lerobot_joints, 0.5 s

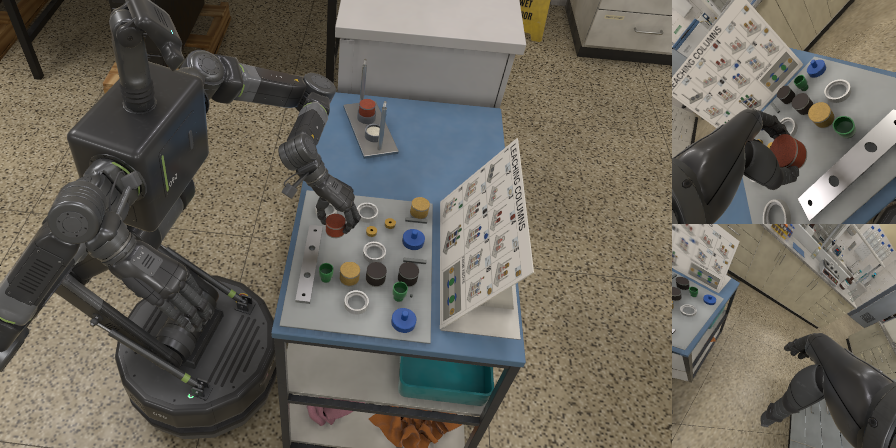R joints 121 88 -61 119 -81 107 -148, 302 -400 426, 0 0 -100, 100 0 0, 96, tips 15 -12 123, 21 106 124, 4 106 125, -13 107 122, -28 104 102. L joints 60 41 -69 129 32 -95 74, 421 116 107, 1 0 -100, -100 2 -1, 43, tips 15 -17 124, 24 -76 125, 7 -75 125, -10 -43 56, -22 -41 51. Torso joints 258. Base. Camera 708 -855 1283, -18 63 -76, 95 32 3
{"right_j1.pos": 121.3, "right_j2.pos": 88.5, "right_j3.pos": -61.1, "right_j4.pos": 119.2, "right_j5.pos": -80.6, "right_j6.pos": 107.0, "right_j7.pos": -148.0, "right_grip.pos": 100, "right_thumb_x.pos": 15.0, "right_thumb_y.pos": -12.0, "right_thumb_z.pos": 123.1, "right_index_x.pos": 21.1, "right_index_y.pos": 105.7, "right_index_z.pos": 124.2, "right_middle_x.pos": 3.9, "right_middle_y.pos": 106.3, "right_middle_z.pos": 125.3, "right_ring_x.pos": -12.5, "right_ring_y.pos": 106.7, "right_ring_z.pos": 121.6, "right_little_x.pos": -28.2, "right_little_y.pos": 104.4, "right_little_z.pos": 102.2, "left_j1.pos": 60.2, "left_j2.pos": 40.7, "left_j3.pos": -68.7, "left_j4.pos": 129.1, "left_j5.pos": 32.0, "left_j6.pos": -94.9, "left_j7.pos": 73.9, "left_grip.pos": 45, "left_thumb_x.pos": 15.0, "left_thumb_y.pos": -17.3, "left_thumb_z.pos": 124.4, "left_index_x.pos": 23.7, "left_index_y.pos": -75.9, "left_index_z.pos": 125.4, "left_middle_x.pos": 6.6, "left_middle_y.pos": -75.3, "left_middle_z.pos": 125.1, "left_ring_x.pos": -10.1, "left_ring_y.pos": -43.1, "left_ring_z.pos": 55.9, "left_little_x.pos": -21.8, "left_little_y.pos": -41.5, "left_little_z.pos": 51.4, "t1.pos": 258.0, "forward.pos": 0.0, "left.pos": 0.0, "turn_left.pos": 0.0}

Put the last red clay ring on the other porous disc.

{"right_j1.pos": 121.2, "right_j2.pos": 88.6, "right_j3.pos": -61.1, "right_j4.pos": 119.3, "right_j5.pos": -80.7, "right_j6.pos": 106.9, "right_j7.pos": -148.1, "right_grip.pos": 100, "right_thumb_x.pos": 14.9, "right_thumb_y.pos": -12.0, "right_thumb_z.pos": 123.1, "right_index_x.pos": 21.1, "right_index_y.pos": 105.6, "right_index_z.pos": 124.3, "right_middle_x.pos": 3.9, "right_middle_y.pos": 106.3, "right_middle_z.pos": 125.3, "right_ring_x.pos": -12.6, "right_ring_y.pos": 106.7, "right_ring_z.pos": 121.6, "right_little_x.pos": -28.2, "right_little_y.pos": 104.3, "right_little_z.pos": 102.2, "left_j1.pos": 53.6, "left_j2.pos": 65.9, "left_j3.pos": -62.9, "left_j4.pos": 136.9, "left_j5.pos": 35.7, "left_j6.pos": -84.7, "left_j7.pos": 75.9, "left_grip.pos": 30, "left_thumb_x.pos": 16.0, "left_thumb_y.pos": -31.3, "left_thumb_z.pos": 121.6, "left_index_x.pos": 22.9, "left_index_y.pos": -67.8, "left_index_z.pos": 124.3, "left_middle_x.pos": 6.4, "left_middle_y.pos": -68.3, "left_middle_z.pos": 123.3, "left_ring_x.pos": -10.2, "left_ring_y.pos": -43.4, "left_ring_z.pos": 55.7, "left_little_x.pos": -21.1, "left_little_y.pos": -40.6, "left_little_z.pos": 52.2, "t1.pos": 258.7, "forward.pos": -0.1, "left.pos": -0.1, "turn_left.pos": 0.0}
